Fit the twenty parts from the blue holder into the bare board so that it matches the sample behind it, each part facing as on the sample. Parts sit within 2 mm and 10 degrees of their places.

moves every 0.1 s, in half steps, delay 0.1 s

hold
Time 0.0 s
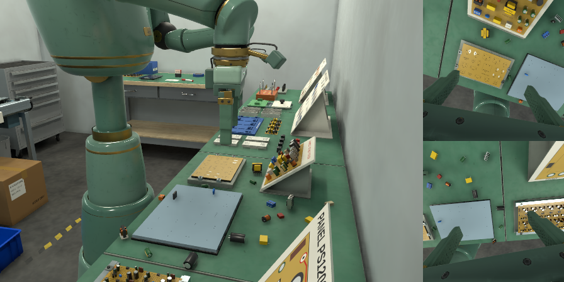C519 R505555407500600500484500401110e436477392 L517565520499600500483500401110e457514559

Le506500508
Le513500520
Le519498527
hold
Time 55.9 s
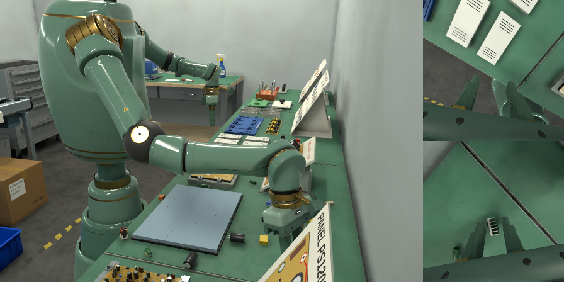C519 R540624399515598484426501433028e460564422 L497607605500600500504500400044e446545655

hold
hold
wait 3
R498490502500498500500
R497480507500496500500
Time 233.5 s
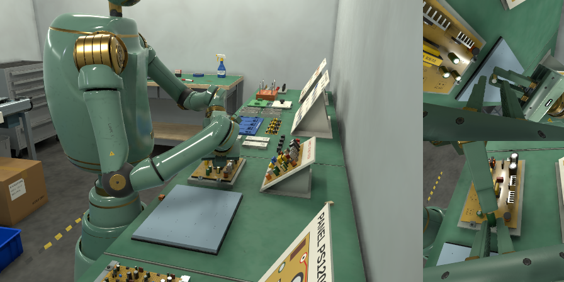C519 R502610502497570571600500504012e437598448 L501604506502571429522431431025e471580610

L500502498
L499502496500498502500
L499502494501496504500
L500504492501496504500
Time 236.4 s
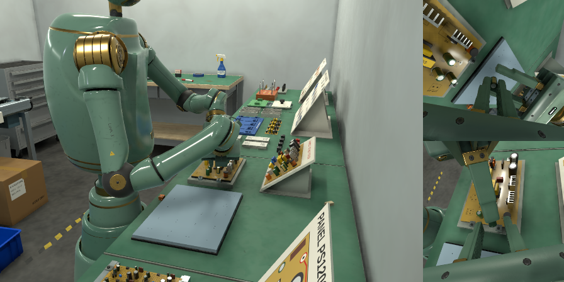C519 R502610502497570571600500504034e438598448 L501607503502571430525432431012e471581606

R500484498 L499496504502504498500
R503460493 L500496508508514488500
R512440487498504500500e535480464 L500498508513526477500
R534430478495512503500e555472462 L498504509523546462500
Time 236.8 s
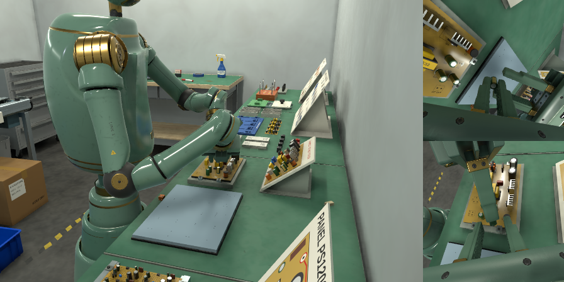C519 R503603500498571571600500503034e441595443 L501607504501574433513434426012e473579607

R561432469491522504500e570464463 L495510507530564451500
R590452460489532504500e571464477 L497514507536576447500
R607474457489538504500e565472496 L497516507539580451500
R617490454490544502500e558480514 L498514509538584457500
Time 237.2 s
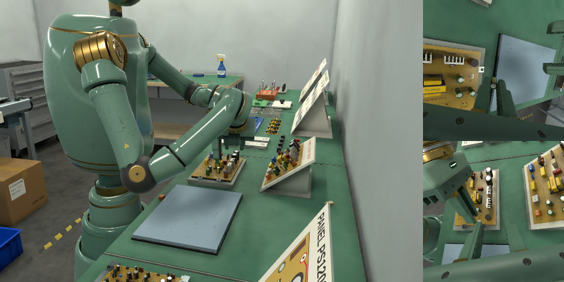C519 R520592493509576564598503482034e456588438 L500609506501588452452458423012e481571601

R621496454490546500500e554484525 L498512509537588461500
R621500454492546500500e552484534 L498512509538592467500
R619500452494546499500e551484538 L498512509537594472500
R619500452497548497500 L496512509536594478500
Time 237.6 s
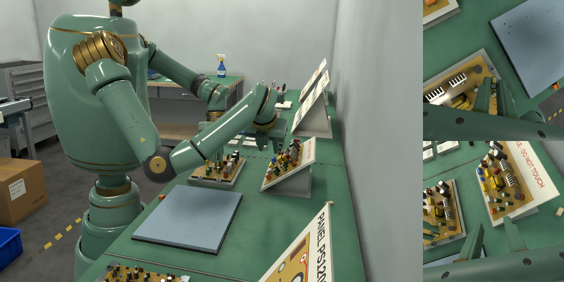C519 R545592483527580554588503452034e468584444 L500612508500597476406491466012e488563592

R619502454499548494500 L496512509534592485500e513476448
R617506454499546494500 L498508509529578492500e506482452
R611514456501544494500 L499508506524560497500e502488461
R594532463503538493500 L499516504514538499500
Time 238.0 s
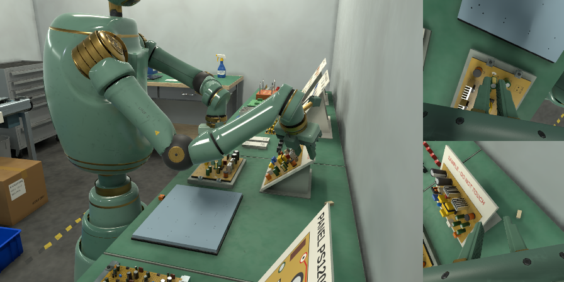C519 R569593474544579543568502427034e478578450 L500614509499600497402500522012e490558582

R570554473503528493500 L498524500506518499500
R542574485501518494500 L498524500
R520588496 L498518500
R504596501
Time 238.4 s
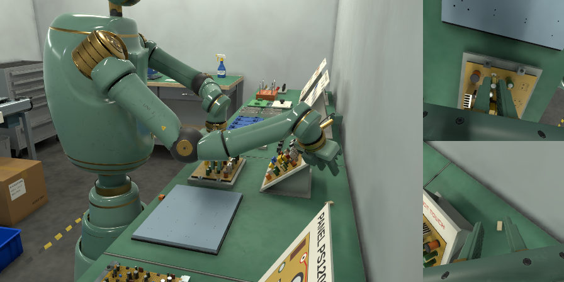C519 R580607470552577538558501418034e480577453 L499619510499600500405499530012e489561581

R500592500 L500502500
R498578500
R498558502
R498536502
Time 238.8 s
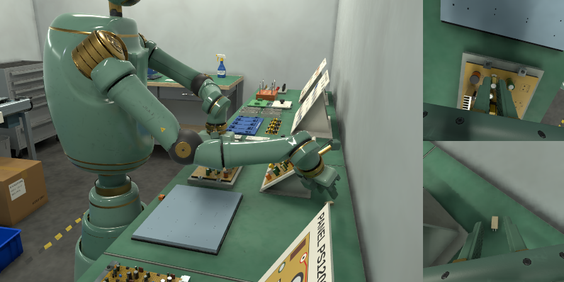C519 R580623471552577538558501418034e479578454 L500620510499600500405499530012e488561581

R498518502
hold
hold
hold
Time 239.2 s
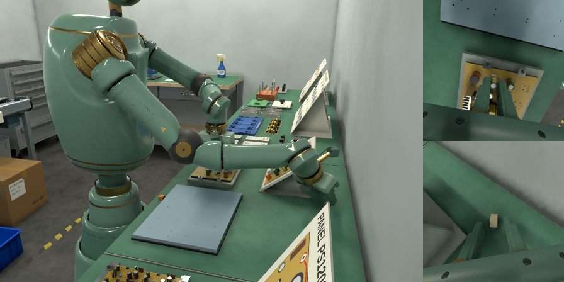C519 R580625471552577537558500418034e479578455 L500620510499600500404499530012e488561581

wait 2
L500502500500502502500
L500504500
L498504500
L498504500
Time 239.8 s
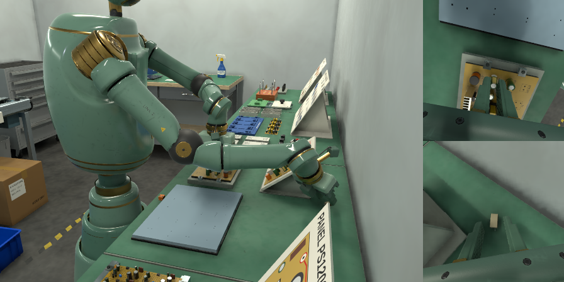C519 R580625471552577537558500418034e479578455 L500620510498600500405498530012e488561581

L498504500
L500506500
L500508500
hold
